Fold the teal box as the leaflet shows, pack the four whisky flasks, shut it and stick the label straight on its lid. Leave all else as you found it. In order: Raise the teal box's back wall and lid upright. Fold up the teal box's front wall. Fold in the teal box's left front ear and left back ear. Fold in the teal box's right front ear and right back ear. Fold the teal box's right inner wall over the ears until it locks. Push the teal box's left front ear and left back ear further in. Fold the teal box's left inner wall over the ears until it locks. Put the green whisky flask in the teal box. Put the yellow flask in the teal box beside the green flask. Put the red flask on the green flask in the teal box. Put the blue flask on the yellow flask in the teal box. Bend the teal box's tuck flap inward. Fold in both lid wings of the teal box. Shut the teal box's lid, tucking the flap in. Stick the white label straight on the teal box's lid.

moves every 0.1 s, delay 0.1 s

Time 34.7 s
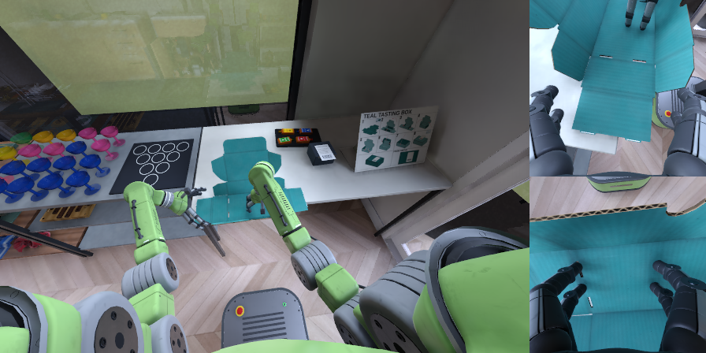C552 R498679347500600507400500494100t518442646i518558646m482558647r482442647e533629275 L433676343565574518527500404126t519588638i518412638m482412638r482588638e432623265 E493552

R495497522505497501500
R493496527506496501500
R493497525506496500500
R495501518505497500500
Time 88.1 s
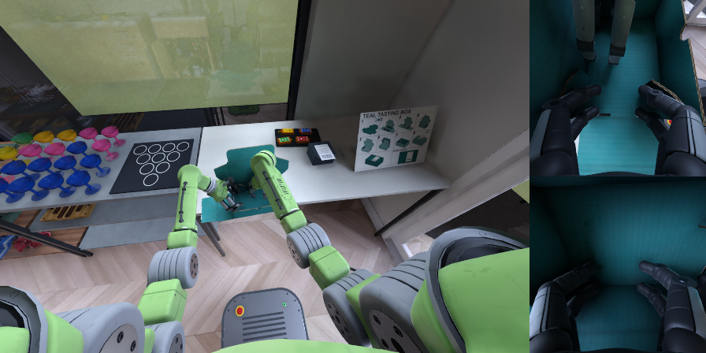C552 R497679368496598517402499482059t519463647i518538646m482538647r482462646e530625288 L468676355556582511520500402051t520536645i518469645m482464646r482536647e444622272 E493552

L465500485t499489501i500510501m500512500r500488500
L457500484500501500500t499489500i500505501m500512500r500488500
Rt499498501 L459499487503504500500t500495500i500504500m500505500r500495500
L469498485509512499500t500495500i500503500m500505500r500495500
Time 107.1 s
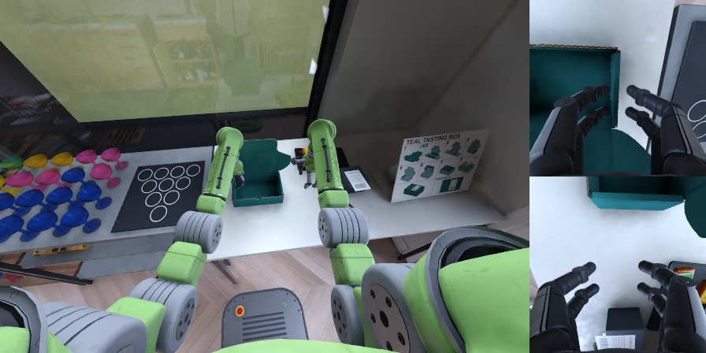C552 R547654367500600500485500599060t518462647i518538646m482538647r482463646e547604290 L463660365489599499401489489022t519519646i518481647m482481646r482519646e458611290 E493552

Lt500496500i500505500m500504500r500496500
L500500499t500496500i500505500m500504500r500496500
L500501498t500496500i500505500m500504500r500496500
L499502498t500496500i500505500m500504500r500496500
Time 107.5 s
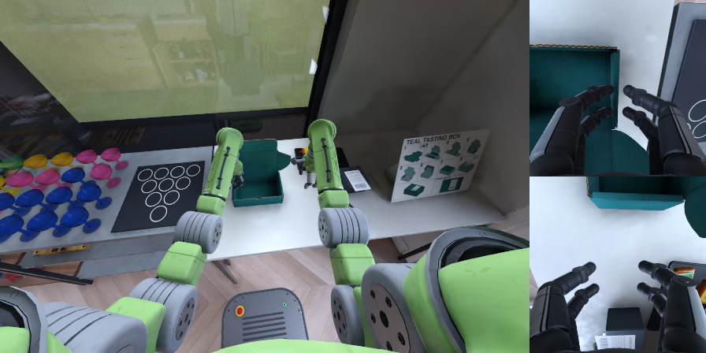C552 R547654367500600500485500599060t518462647i518538646m482538647r482463646e547604290 L463661365489599499401489490011t519514646i518487647m482485646r482515646e458611290 E493552

Lt500496500i500505500m500505500r500496500
L499502499t500496500i500505500m500505500r500496500
L500503499t500496500i500505500m500505500r500496500
R500499499 L500505499t500496500m500505500r500496500
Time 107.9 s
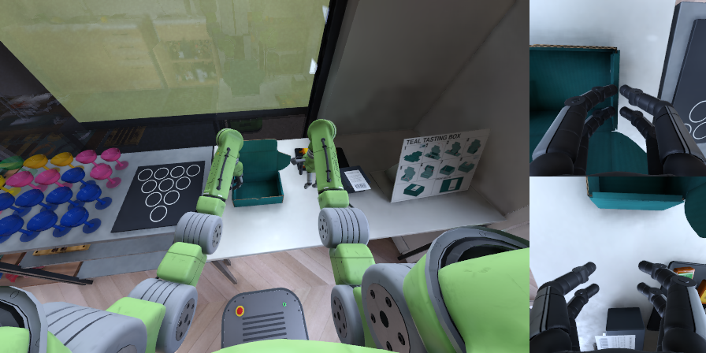C552 R547654367500600500485500599060t518462647i518538646m482538647r482463646e547604290 L463662365489599499401489490001t519509646i518492647m482490647r482511646e458612290 E493552

L500509499t500496500i500499500m500504500r500496500
L499513498t500498500i500500501m500501500r500498500
L498516498t500496498i500503499m500505498r500496498
L498520498t500493496i500507498m500508496r500492496
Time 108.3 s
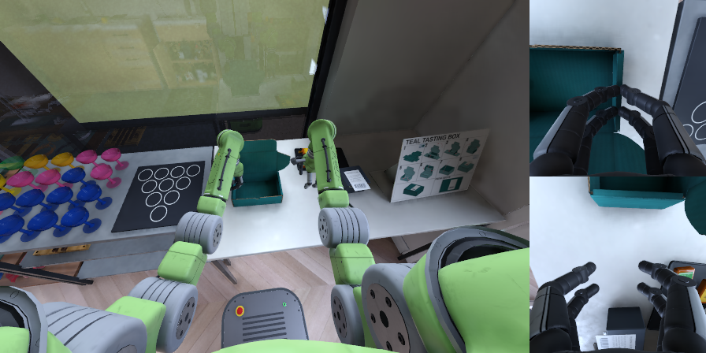C552 R547654367500600500485500599060t518462647i518538646m482538647r482463646e547605291 L463663366489599500401489490000t519508648i518496645m482494647r482508647e458612291 E493552

L498523498r500491496
L498523497t500492497i500508498m500509496r500489496
Lt500491496i500509497m500510495r500487495
Lt500490496i500510497m500511495r500486495
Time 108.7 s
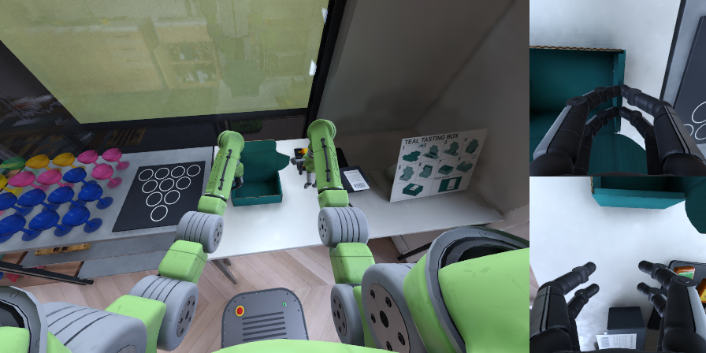C552 R547654368500600500485500599060t518462647i518538646m482538647r482463646e547605293 L463664368489599501401489490000t519508646i518497643m482496646r482509646e458613293 E493552

Lt500489496i500512497m500512494r500485494
L497520497t500489495i500512496
L496509498498501499500t500494497i500505499m500506496r500490496
L493495498499501498500t500504499i500493502m500494499r500501499
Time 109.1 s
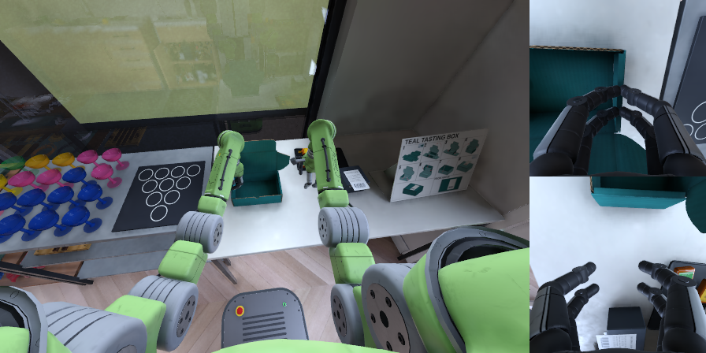C552 R547654368500600500485500599060t518462647i518538646m482538647r482463646e547605293 L463664367489599500401489490000t519508646i518497644m482496646r482509646e458613293 E493552

L485481496502502493500t500510501i500485503m500486501r500509501
L476469491506502487500t500510501i500485502m500486502r500511501
L465466482508501480500
L456467478509500475500e462504475
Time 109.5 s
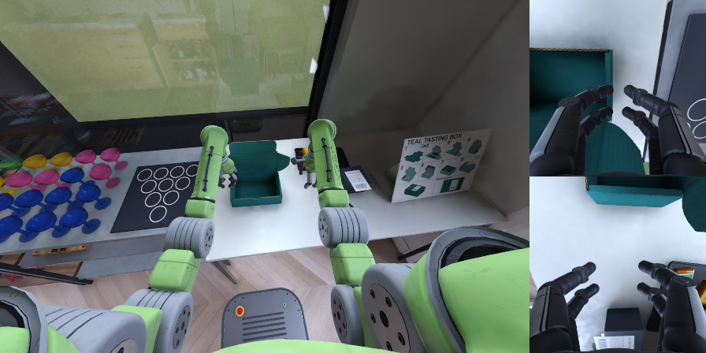C552 R547654366500600500485500599060t518462647i518538646m482538647r482463646e547604290 L456655363503600504400503492017t519517647i518484646m482484646r482516646e453612286 E493552

L452471480508496475500
L452477484504490477500
L456482488498482482500
L459485490493475487500
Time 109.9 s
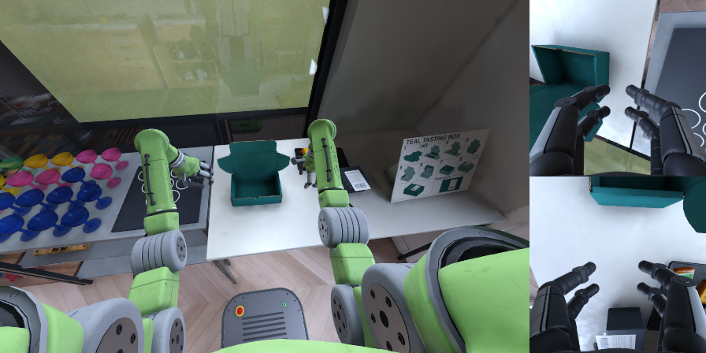C552 R547654367500600500485500599060t518462647i518538646m482538647r482463646e548604291 L437643356536592517409538483021t519519647i518481647m482481647r482519646e438612277 E493552

L461485490491471489500
L462485490490471490500
L462486490490471491500
L462487491490470491500
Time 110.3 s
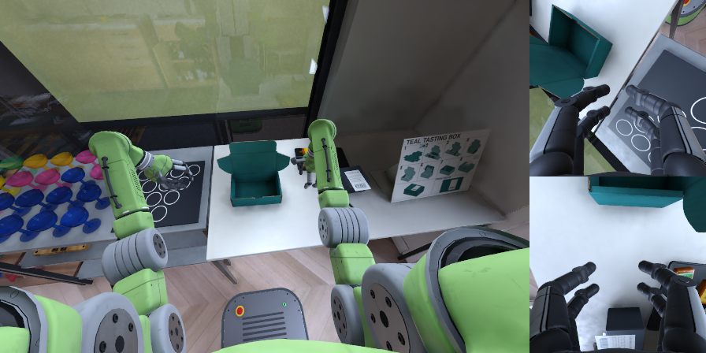C552 R547654367500600500485500599060t518462647i518538646m482538647r482463646e548604291 L420637353543588521433547443021t519519647i518481647m482481647r482519646e429604274 E493552

L461487491490470491500
L464487491491473491500
L479492494494483495500
hold
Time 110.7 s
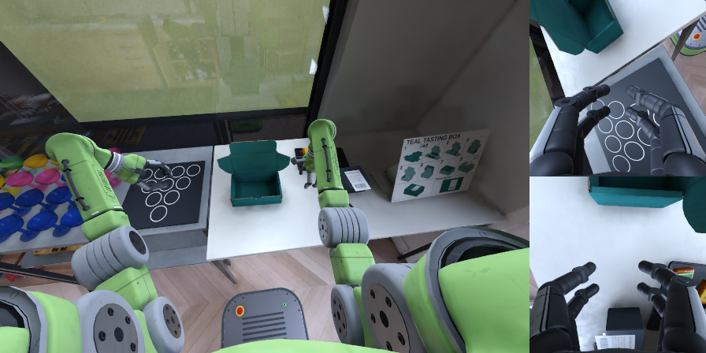C552 R547654367500600500485500599060t518462647i518538646m482538647r482463646e548604291 L404631349545585528470544415021t519519647i518481647m482481647r482519646e422597272 E493552

L501499499500500500500
hold
hold
hold
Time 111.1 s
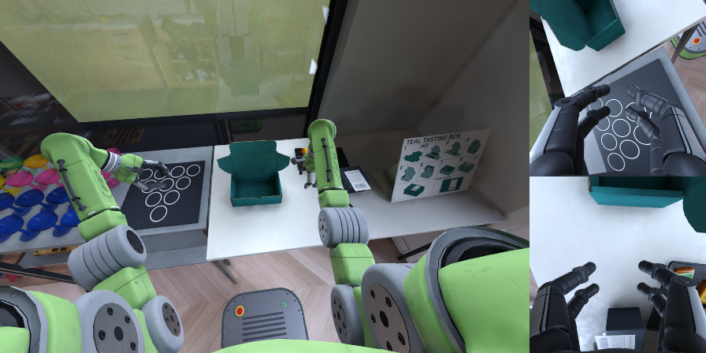C552 R547654367500600500485500599060t518462647i518538646m482538647r482463646e548604291 L404631349545585528471543414021t519519647i518481647m482481647r482519646e421596272 E493552

hold
L501499499
L502499499
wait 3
B502498501
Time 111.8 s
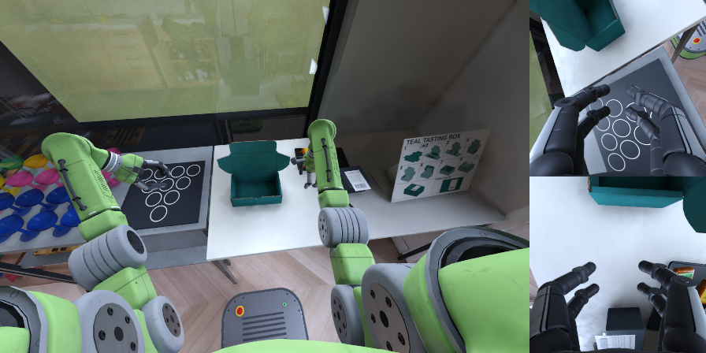C552 R547654367500600500485500599060t518462647i518538646m482538647r482463646e548604291 L404631349545585528471543415021t519519647i518481647m482481647r482519646e421596272 E493552

B508491503
B517480505
B526471508
B533464511
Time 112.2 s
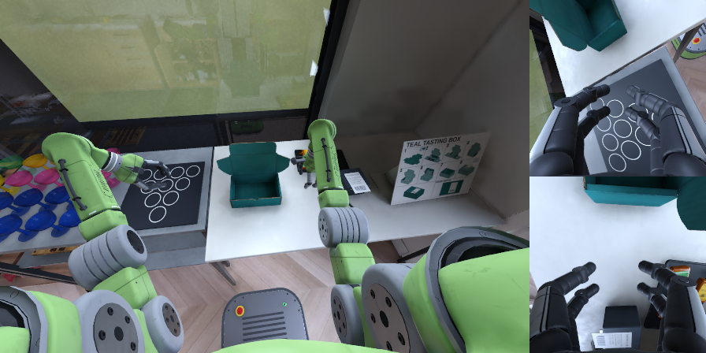C552 R548653368501600501485500599060t518462647i518538646m482538647r482463646e550605293 L405631350545585528471544415021t519519647i518481647m482481647r482519646e424597274 E493552

B538458512
B540455513
B540455513
B538457513
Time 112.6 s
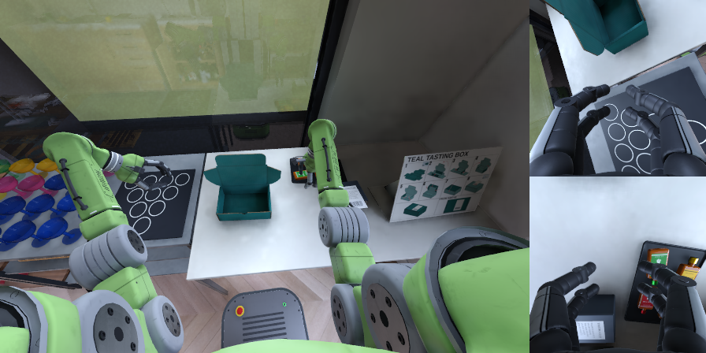C552 R547654367500600500485500599060t518462647i518538646m482538647r482463646e547604291 L404631349545585528471543414021t519519647i518481647m482481647r482519646e421596272 E493552

B535461511
B529467510
B522475507
B513484504
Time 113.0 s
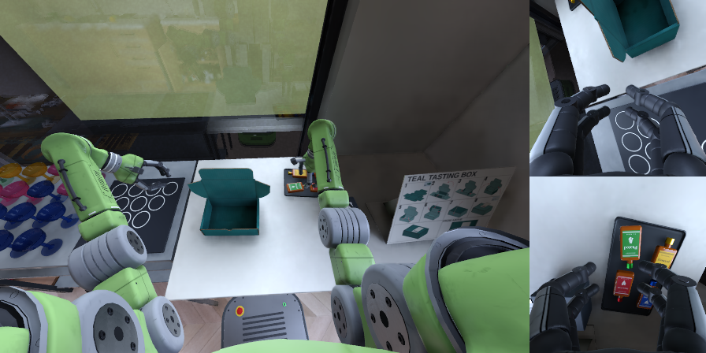C552 R547654366500600500485500599060t518462647i518538646m482538647r482463646e547604290 L404631349545585528471543414021t519519647i518481647m482481647r482519646e421596271 E493552

B505494502
L497499496
hold
R499499499
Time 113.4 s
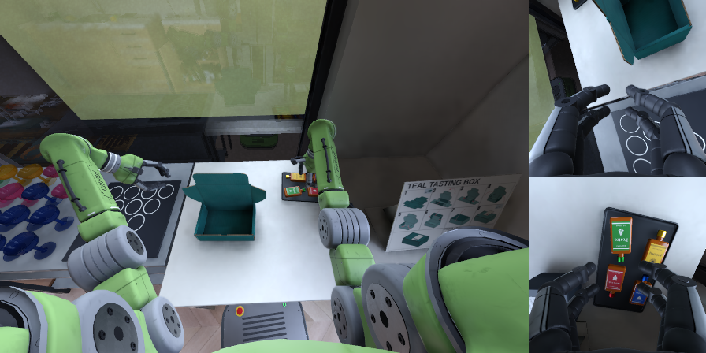C552 R547654366500600500485500599060t518462647i518538646m482538647r482463646e547604289 L403631348545585528471543415021t519519647i518481647m482481647r482519646e421596271 E493552

hold
hold
hold
hold
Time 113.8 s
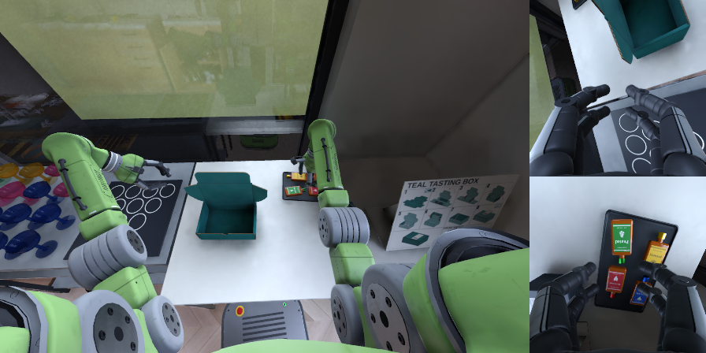C552 R547654367500600500485500599060t518462647i518538646m482538647r482463646e548604291 L404631349545585528471543415021t519519647i518481647m482481647r482519646e421596272 E493552

hold
hold
R493511500
R485523501
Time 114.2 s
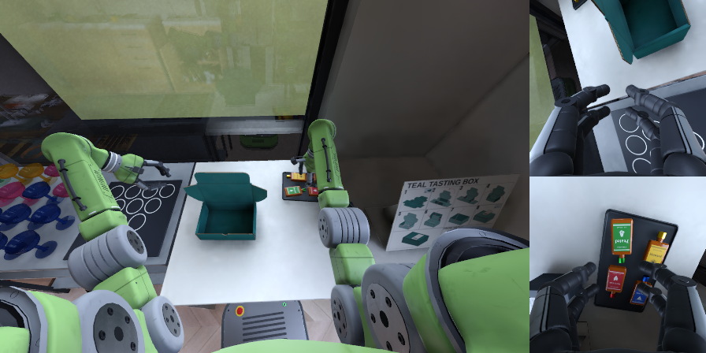C552 R547654367500600500485500599060t518462647i518538646m482538647r482463646e548604291 L404631349545585528471543415021t519519647i518481647m482481647r482519646e422596272 E493552

R482527500500501500500
R482526500
R482526500
R483523499
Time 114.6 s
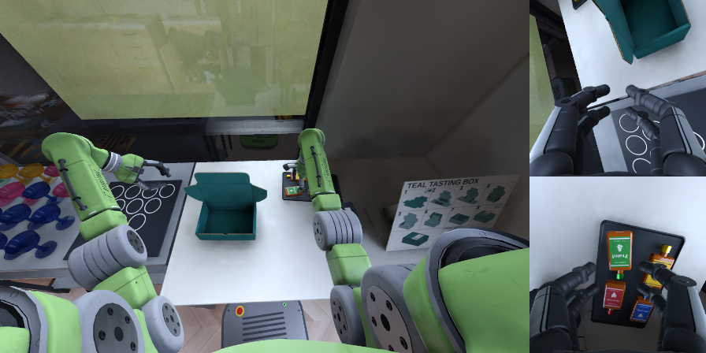C552 R540665367500600499486501599060t518462647i518538646m482538647r482463646e545609290 L404631349545585528471543415021t519519647i518481647m482481647r482519646e421596272 E493552

R490514499
hold
R501500499
hold
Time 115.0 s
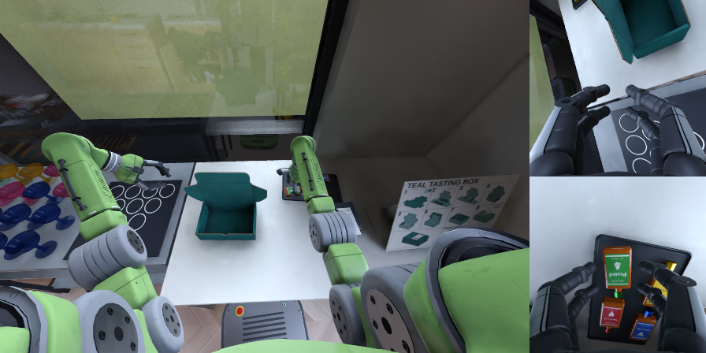C552 R535671368500600500486500599060t518462647i518538646m482538647r482463646e543612291 L404631349545585528471543415021t519519647i518481647m482481647r482519646e422596272 E493552

hold
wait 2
R501499500
hold
hold
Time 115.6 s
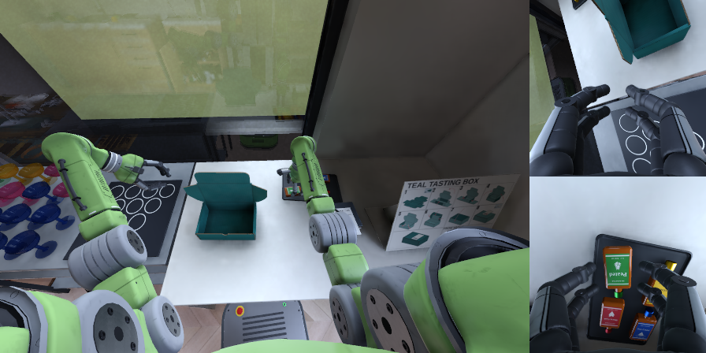C552 R536672368500600500486500599060t518462647i518538646m482538647r482463646e543612291 L404631349545585528471543415021t519519647i518481647m482481647r482519646e422596272 E493552

hold
R500506499500501500500t500506500i500494500m500494500r500505500
R499513500t500511500i500489500m500489500r500510500
R499516500t500505499i500492499m500492499r500508499
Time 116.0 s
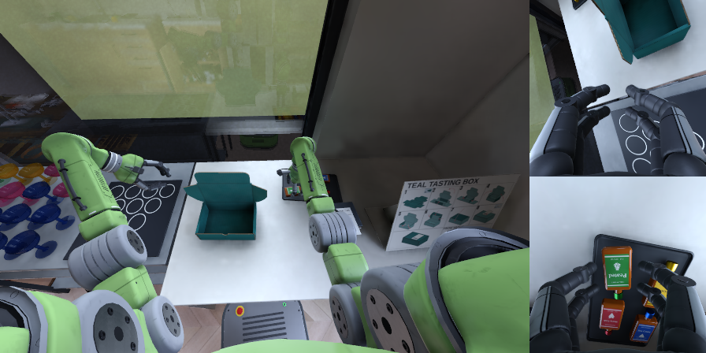C552 R535674368500600500486500599054t518465647i518535647m482535647r482465646e543612291 L404631349545585528471543415021t519519647i518481647m482481647r482519646e421596272 E493552

R499514499t500501500i500499500m500499500r500501500
R500509499t501500500i500500501m500500501r500499500
R501505499t500509498i500490498m500490498r500511498
R501501499t500510498i500487497m500487497r500513498
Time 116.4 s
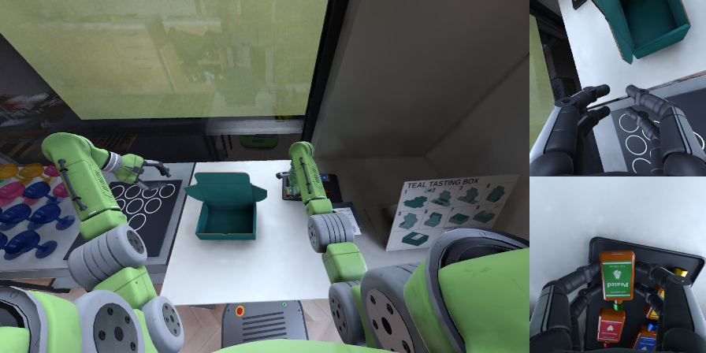C552 R535679368500600500486500599047t519468647i518531647m482531647r482468646e543614291 L404631349545585528471543415021t519519647i518481647m482481647r482519646e422596272 E493552

R501498498t500510498i500486497m500487497r500513498
R501482496501498500500t500510498i500486496m500486496r500513497
R501466493501495500500t500511498i500484496m500485496r500515497
R501463484500488500500t500512497i500483495m500483495r500516496
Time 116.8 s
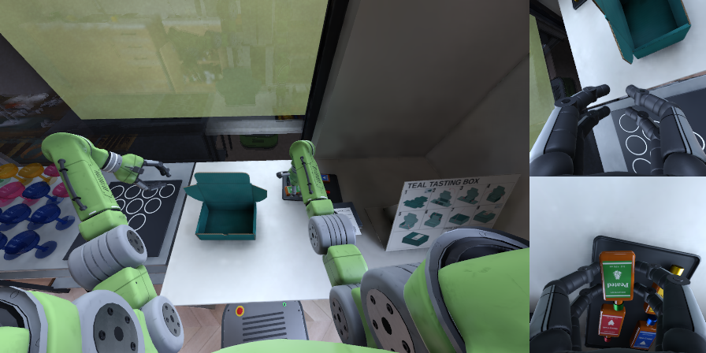C552 R535674367500600501484499599043t518470646i518530646m482529646r482470646e543614290 L404631349545585528471543415021t519519647i518481647m482481647r482519646e421596272 E493552

R501467473500480500500t500513497i500482495m500482495r500518495
R502472464499473500500i500480495m500481495r500519495
R501477458499469500500t500514496i500479494m500480494r500520494e503501468
R494482454499468500500t500515496i500478494m500478494r500522494e501507464
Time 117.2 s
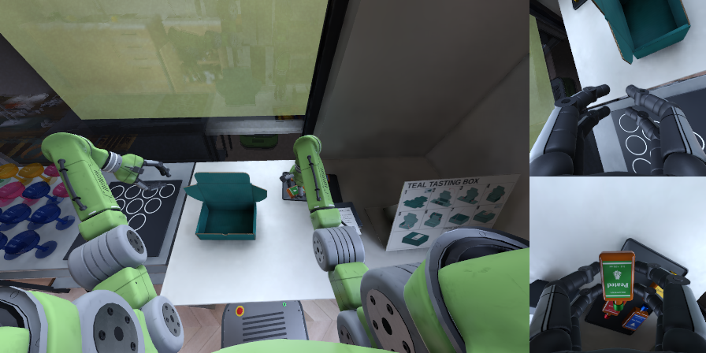C552 R536660355500600501453499588043t518470646i518529646m482529646r482470646e544611280 L404631349545585528471543415021t519519647i518481647m482481647r482519646e421596272 E493552

R487488453499470500500t500516495i500477493m500477493r500523493
R479494452499472500500t500517495i500475493m500476493r500524493
R471497453499474500500t500518495i500474492m500475492r500525492
R462499464498475500500t500519494i500473491m500473491r500527491
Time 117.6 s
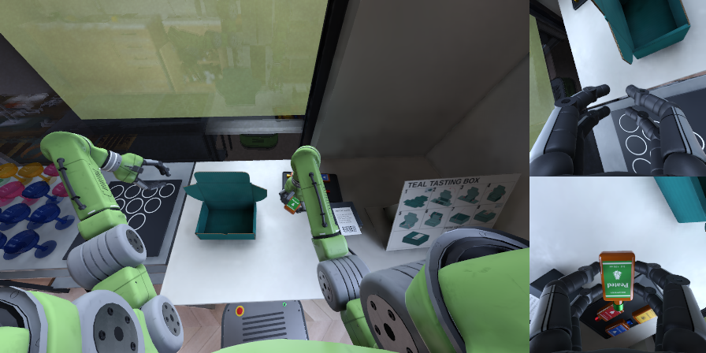C552 R528655335500600502420499560042t518471646i518529646m482529646r482470646e545613263 L404630349545585528471543415021t519519647i518481647m482481647r482519646e421596273 E493552

R455500477498476500500t500520494i500472490m500472491r500528491
R448501490499478500500t500521493i500470489m500471490r500529490
R442500499499481501500
R440500501499485501500
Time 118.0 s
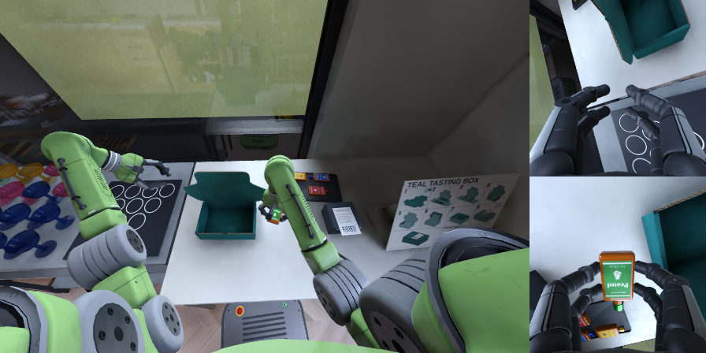C552 R507656327501600500404500530042t518471646i518529646m482529646r482471646e542613259 L404630350545585528471543415021t519519647i518481647m482481647r482519646e421596273 E493552

R440500499500488501500
R440500497500490501500
R440499497500492501500
R440500497501493501500
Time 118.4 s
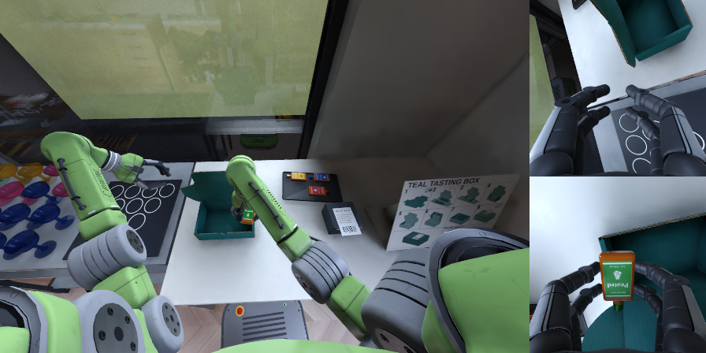C552 R481656326501600499401501512042t518471646i518529646m482529646r482471646e531611268 L404630349545585528471543415021t519519647i518481647m482481647r482519646e422596272 E493552

R442502497501493502500
R451510497500493502500
R462520497500495501500
R478533498501497501500
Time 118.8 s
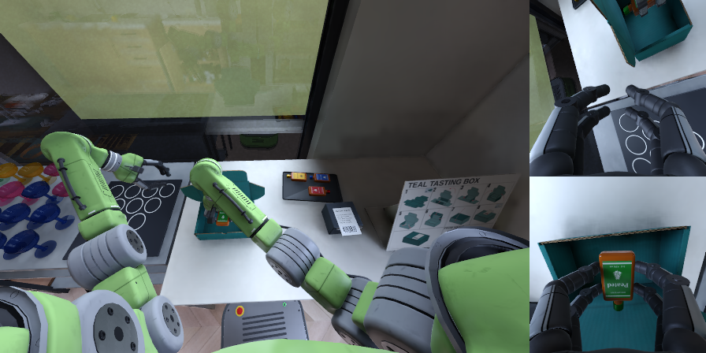C552 R458660325501600499400501502042t518471646i518529646m482529646r482471646e517608275 L404631349545585528471543415021t519519647i518481647m482481647r482519646e422596272 E493552

R491541499
R498538499
R501528500
R502515500
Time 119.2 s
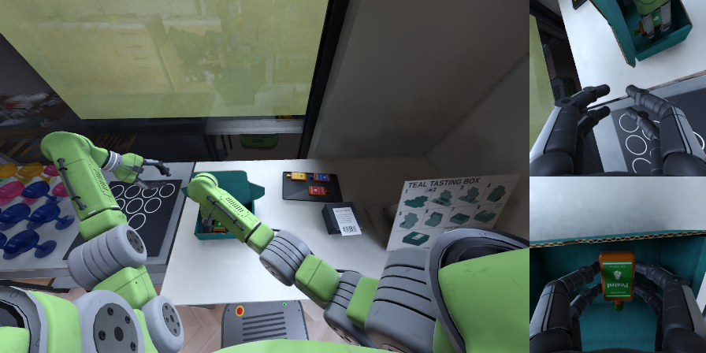C552 R454676325501600500400501500042t518471646i518529646m482529646r482471646e513614276 L404630349545585528471543415021t519519647i518481647m482481647r482519646e422596272 E493552

R501505499
hold
hold
R500498499500499501500
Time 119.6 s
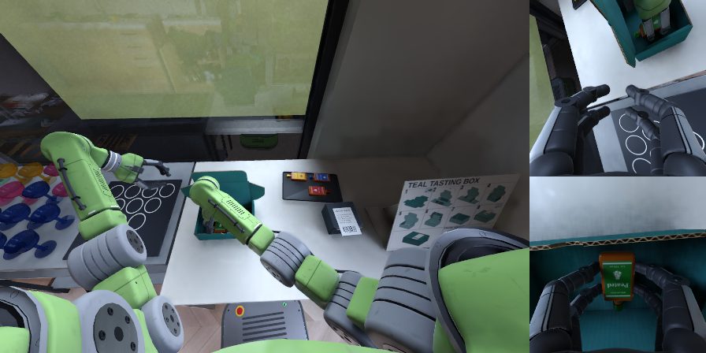C552 R454678325500600500400500501042t518471646i518529646m482529646r482471646e513616276 L404630349545585528471543415021t519519647i518481647m482481647r482519646e422596272 E493552

R498496500500497501500
R497498500500497500500
R497501499500497500500
R499501499500498500500
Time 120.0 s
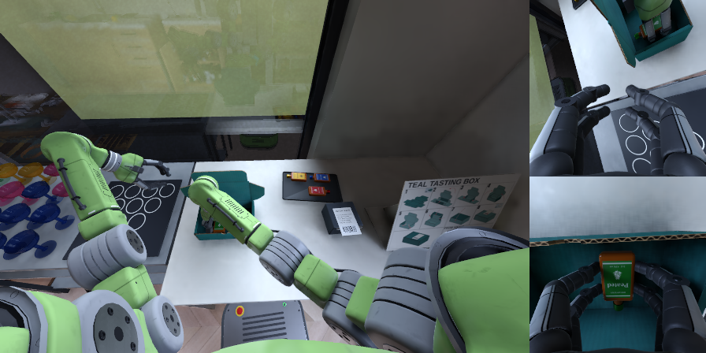C552 R453678325500600500400500497042t518471646i518529646m482529646r482471646e513615276 L404630349545585528471543415021t519519647i518481647m482481647r482519646e422596272 E493552

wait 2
Rt500511497i500484496m500484496r500516496
Rt501500500i500499500m500499500r500501500
Rt500499500i500501500m500501500r500499500
Rt500499500i500501500m500501500r500499500
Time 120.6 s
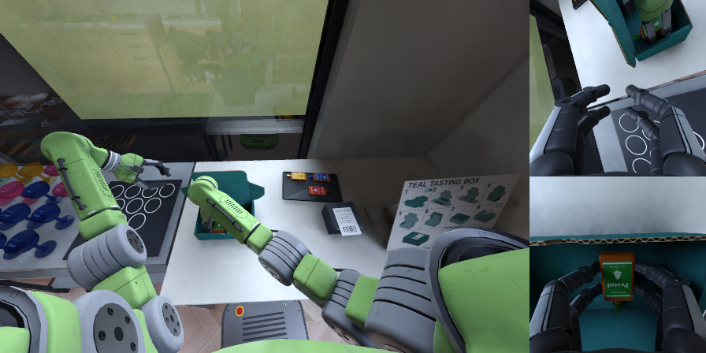C552 R452678325500600500400500496044t519470646i518530647m482530646r482470646e512615276 L404630349545585528471543415021t519519647i518481647m482481647r482519646e422596272 E493552

Rt500498500i500501500m500501500r500498500
Rt500498500i500502500m500502500r500498500
Rt500493500i500507500m500507500r500493500
Rt500494500r500494500
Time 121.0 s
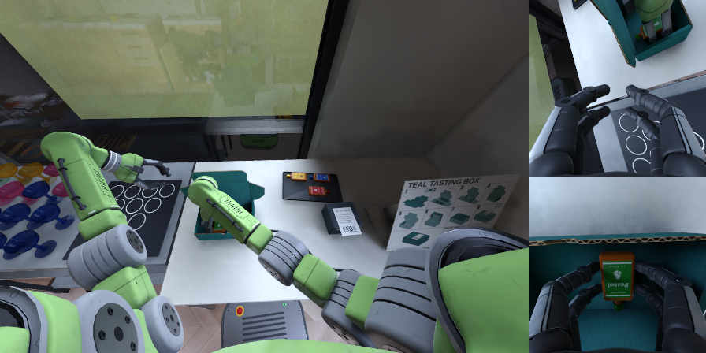C552 R452678325500600500400500496049t519467646i518532647m482532647r482467646e512615276 L404630349545585528471543415021t519519647i518481647m482481647r482519646e422596272 E493552

hold
Ri500502500m500502500
R501496499
R501491499
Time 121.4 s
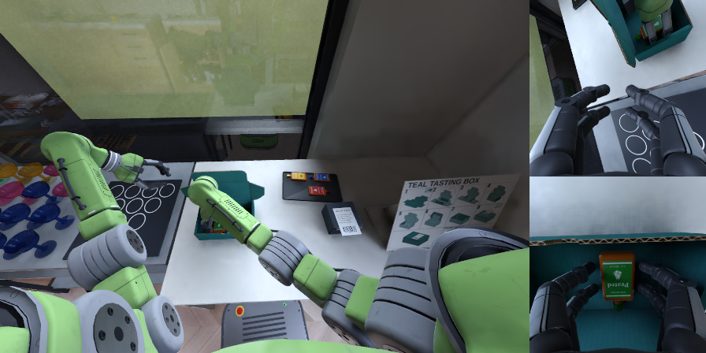C552 R452678325500600500400500496060t519462646i518538647m482538647r482462646e512615276 L404630349545585528471543415021t519519647i518481647m482481647r482519646e422596272 E493552

R502480499
R505464500
R516459500500502500500
R532465499500505500500
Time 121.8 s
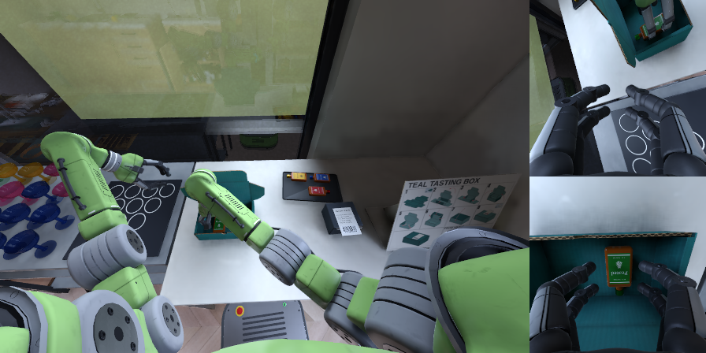C552 R454667326499600500400499496060t519462646i518538647m482538647r482462646e513612276 L404630349545585528471543415021t519519647i518481647m482481647r482519646e422596272 E493552

R548475499500508500500
R560485500499511499500
R567491500499512499500e536505484
R569494500499512499500
